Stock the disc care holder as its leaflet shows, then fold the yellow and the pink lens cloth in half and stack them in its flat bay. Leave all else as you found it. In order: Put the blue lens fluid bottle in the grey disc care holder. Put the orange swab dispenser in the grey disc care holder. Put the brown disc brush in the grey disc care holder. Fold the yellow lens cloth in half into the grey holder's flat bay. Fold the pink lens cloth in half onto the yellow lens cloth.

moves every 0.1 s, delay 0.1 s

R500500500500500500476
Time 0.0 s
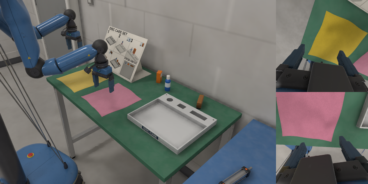C532 R453657513500600500583500444094e377618498 L393645621500600500583500444094e325605582

R503499507
R508499519500499500500
R514499531
R518498540500498500500
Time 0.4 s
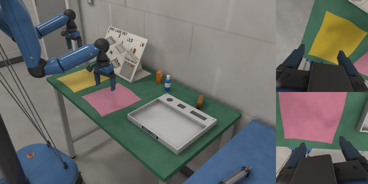C532 R456657519500600500583500445091e380618499 L393645621500600500583500444094e325605582

R520498545
R521498546501498500500
R521497546501498500500
R521497546501498500500
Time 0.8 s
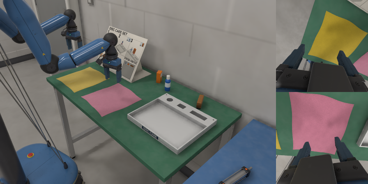C532 R465657538500600500585500447070e392616506 L393645621500600500583500444094e325605582

R520497545
R520497545500498499500
R518498540
R514498531501499500500
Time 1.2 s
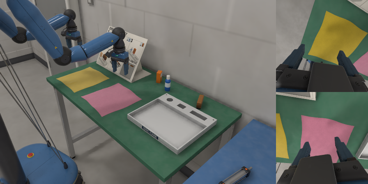C532 R474656558500600499586500449070e405611516 L393645621500600500583500444094e325605582

R508498519501499500500
R503499507
hold
hold
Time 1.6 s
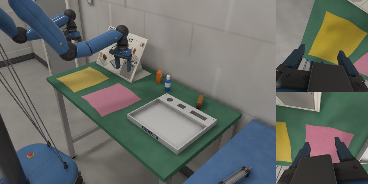C532 R477655565500600500587500450070e411607522 L393645621500600500583500444094e325605582

hold
hold
hold
B500495501
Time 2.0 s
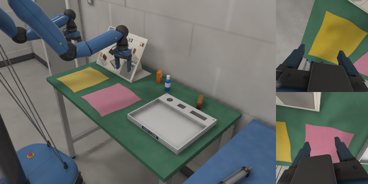C532 R477655565500600500587500450070e411607522 L393645621500600500583500444094e325605582

B500488503
B500481506
B501474508
B501466510
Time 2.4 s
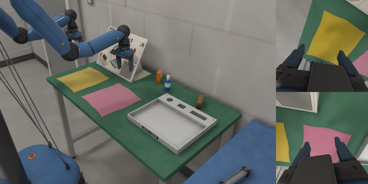C532 R481655564500600500587500451070e414607520 L396645619500600500584500445094e328605579

B501460511
B501455513
B501451515
B501447516
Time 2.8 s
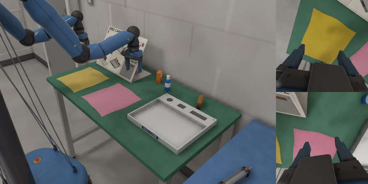C532 R495655560500600500589500455070e429607514 L408645612500600500586500448094e341605571

B502445516
B502444516
B502444516
B502444516
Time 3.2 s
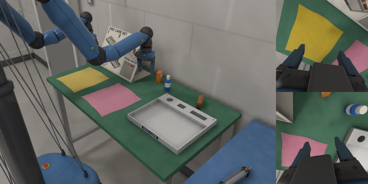C532 R513655556500600500591500459070e449607507 L424645603500600500588500453094e358605559

B501446516
B501449515
B501453514
B501457513
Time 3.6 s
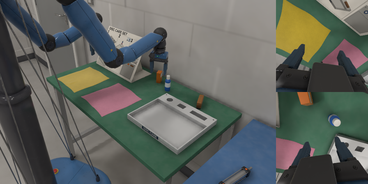C532 R531655553500600500593500464070e469607501 L439645596500600500590500457094e376605548

B501463511
B501470508
B500477506
B500484505
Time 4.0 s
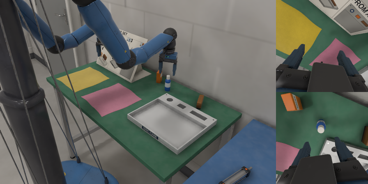C532 R543656551500600500594500467070e484607497 L450645591500600500592500460094e389605541

B500491503
hold
hold
hold
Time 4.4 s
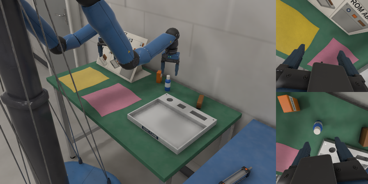C532 R545655551500600500594500467070e488607496 L452645590500600500592500460094e393605539

hold
hold
hold
R500506510500499500488
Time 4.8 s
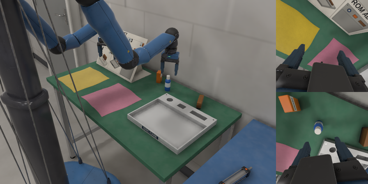C532 R545655551500600500594500467070e488607496 L452645590500600500592500460094e393605539

R500513520
R500519518500499500500
R500524511
R500526505
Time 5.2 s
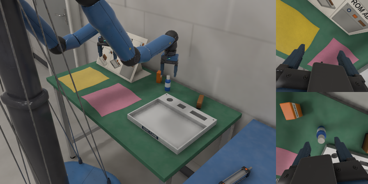C532 R545662557500600499595500469061e489605500 L452645590500600500592500460094e393605539

R500527500
R500526499
R500522499
R499512500
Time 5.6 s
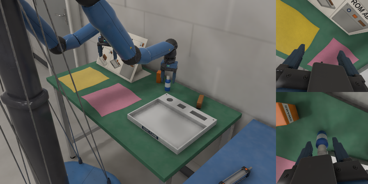C532 R545674558500600500595500469058e490604501 L452645590500600500592500460094e393605539

hold
hold
R500499500500500500468
hold
hold
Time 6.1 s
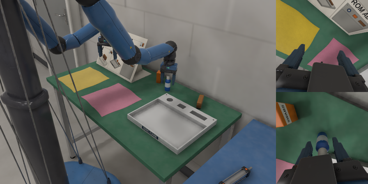C532 R545676558500600500595500469058e490604501 L452645590500600500592500460094e393605539

hold
hold
hold
hold
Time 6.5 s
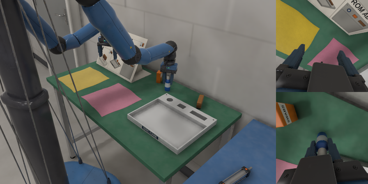C532 R545676558500600500595500469033e490604501 L452645590500600500592500460094e393605539

R500500499
R500500499500500500493
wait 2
R500488500
R500475497
R498472485
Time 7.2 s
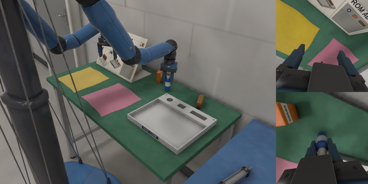C532 R545672558500600500595500469033e490604501 L452645590500600500592500460094e393605539

R497476471
R496485459
R495495452
R496501449
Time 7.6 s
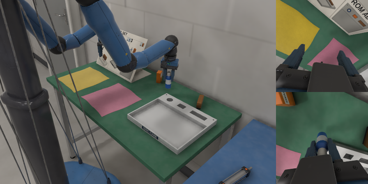C532 R544664544500600500595500469033e485609492 L452645590500600500592500460094e393605539

R496501452
R496501460
R497500471
R498500485
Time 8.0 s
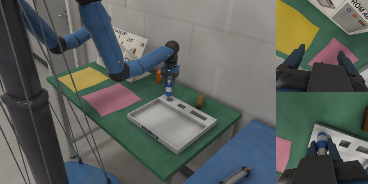C532 R542664525500600500595500469033e477615480 L452645590500600500592500460094e393605539

R499500495
hold
hold
R503503497
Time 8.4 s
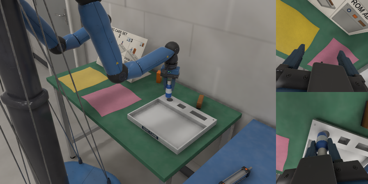C532 R542664522500600500595500469033e476615479 L452645590500600500592500460094e393605539

R505507494
R505508494
R503509496
R501511498
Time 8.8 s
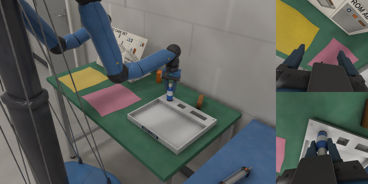C532 R544667520500600500595500468033e476615478 L452645590500600500592500460094e393605539

R500512500
R500513500
R500513500
R500508500
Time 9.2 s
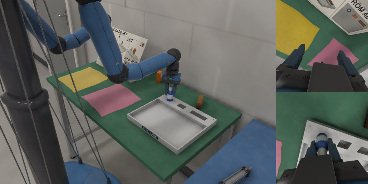C532 R544673520500600500595500469033e476615478 L452645590500600500592500460094e393605539

hold
hold
R500501500500500500521
hold
hold
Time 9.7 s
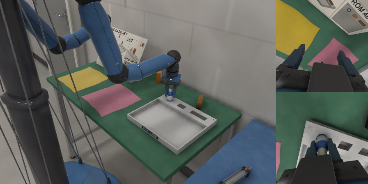C532 R544674520500600500595500469033e476615478 L452645590500600500592500460094e393605539

hold
R500500500
hold
hold
hold
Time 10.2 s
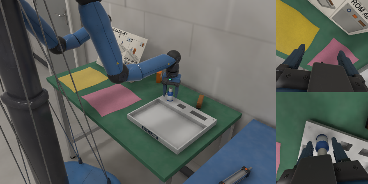C532 R544675520500600500595500469054e476615478 L452645590500600500592500460094e393605539

hold
R500487500
R500473500
R499462501
R498458506501500500510
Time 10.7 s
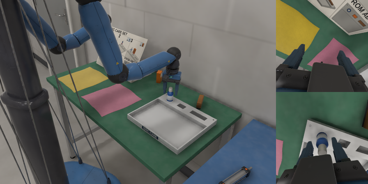C532 R544669520500600500595500469054e476615478 L452645590500600500592500460094e393605539

R495472523503500499500
R491490541505501498500
R489501549506501498500
R489504551507501498500
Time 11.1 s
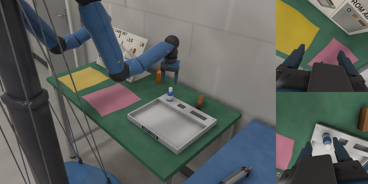C532 R541657530502600504595500468064e477614481 L452645590500600500592500460094e393605539

R488505551507501498500
R488505550507501498500
R489504550508502498500
R489504550508502497500
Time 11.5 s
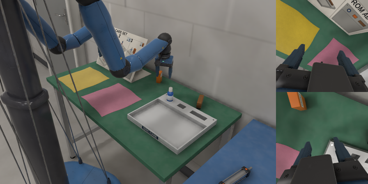C532 R537659552505599514594500466064e478613488 L452645590500600500592500460094e393605539

R489504551507501497500
R489504549507501498500
R491503540506501498500
R493502529504500498500
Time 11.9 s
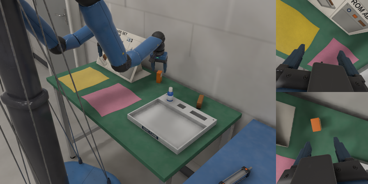C532 R532661574509597524593500464064e479610496 L452645590500600500592500460094e393605539

R496501516503500499500
hold
hold
hold
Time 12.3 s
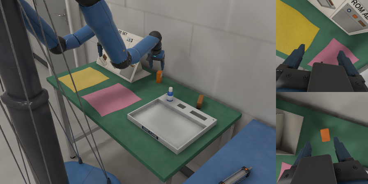C532 R530662583511596527593500464064e479608500 L452645590500600500592500460094e393605539

R506506504500500500488
R512512508
R511517507
R507520504500501500500
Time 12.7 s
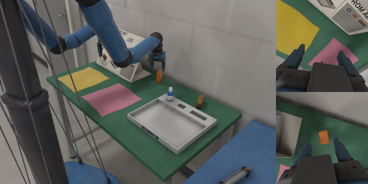C532 R532664584511596527593500464064e481607502 L452645590500600500592500460094e393605539

R503520502
R501517500
R499510499
hold
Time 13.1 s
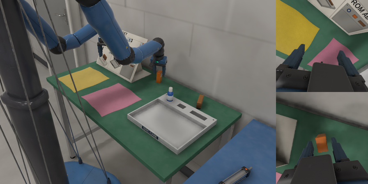C532 R534673585511596527593500463052e483605504 L452645590500600500592500460094e393605539

hold
R500500500500500500468
R500500500
hold
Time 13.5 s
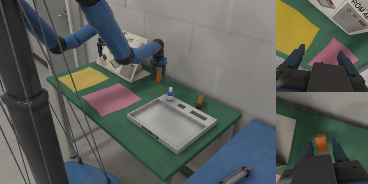C532 R534674585511596527593500463052e483605504 L452645590500600500592500460094e393605539

hold
hold
hold
hold
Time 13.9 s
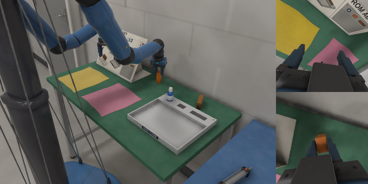C532 R534674585511596527593500463027e483605504 L452645590500600500592500460094e393605539

hold
R500500500500500500492
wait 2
R500487500
R502475501500499500500
R514472504500497500500
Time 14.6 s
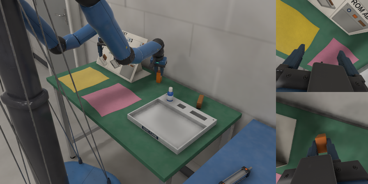C532 R534672585511596527593500463027e483605504 L452645590500600500592500460094e393605539

R526475505500495500500
R530485492500490500500
R526496475500485500500
R521500464500483500500
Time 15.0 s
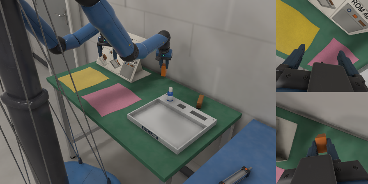C532 R543662585508596528596500472027e488602506 L451645590500600500592500460094e393605539

R516499458500483500500
R513499456500483500500
R512500456500482500500
R513500456500482500500
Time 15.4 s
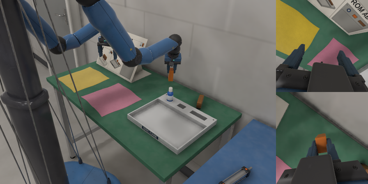C532 R551662567501595530600500498027e491605497 L452645590500600500592500460094e393605539

R513500456499483500500
R513500456499483500500
R513500456500483500500
R512500456500483500500
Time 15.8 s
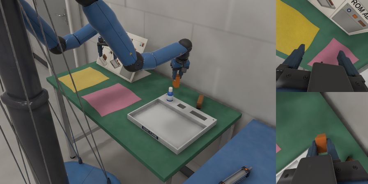C532 R557662548493596529597500525027e493607489 L452645590500600500592500460094e393605539

R512500455500483500500
R510500453499483500500
R506499452499483500500
R499500451500485500500
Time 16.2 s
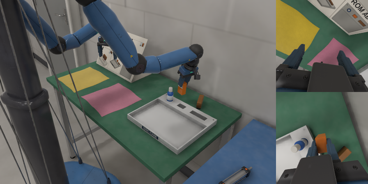C532 R562662528486595526587500549027e497607482 L452645590500600500592500460094e393605539

R493500452500488500500
R489499462499491500500
R487499473499495500500
R492500487500498500500
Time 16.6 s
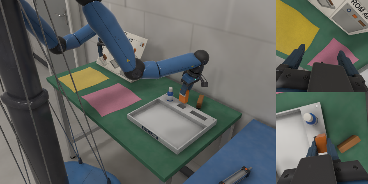C532 R560662508481595523576500565027e494610475 L452645590500600500592500460094e393605539

R498500497
R500500500
hold
R500501500
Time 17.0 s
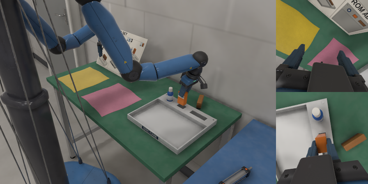C532 R558662504480595522575500566027e491611473 L452645590500600500592500460094e393605539

R500506500
R500511499
R500513499
R500514500
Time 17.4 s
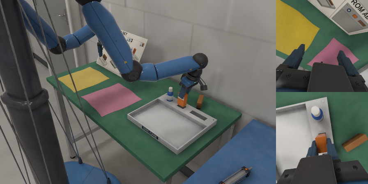C532 R558665504480595522575500566027e492611473 L452645590500600500592500460094e393605539

R500516500
R500516500
R500510500
hold
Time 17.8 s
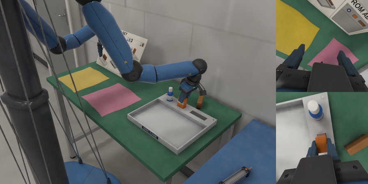C532 R558672504480595523575500566027e492611473 L452645590500600500592500460094e393605539

hold
hold
R500500500500500500521
hold
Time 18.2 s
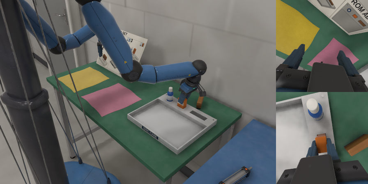C532 R558672504481595523575500566027e492611473 L452645590500600500592500460094e393605539

hold
hold
hold
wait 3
R500487499
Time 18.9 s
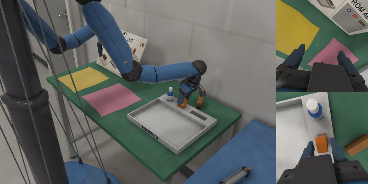C532 R558673504481595523575500566048e492611473 L452645590500600500592500460094e393605539

R501475500500501500514
R504475503500506500500
R509481505500512500500
R512489506500516500500
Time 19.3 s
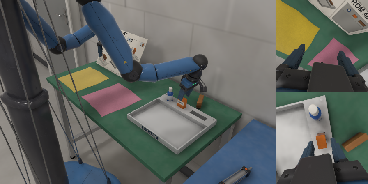C532 R559665505482596523578499563048e492611473 L452645590500600500592500460094e393605539

R513495506500517501500
R513498506500517501500
R513499506500517500500
R513501506500517499500
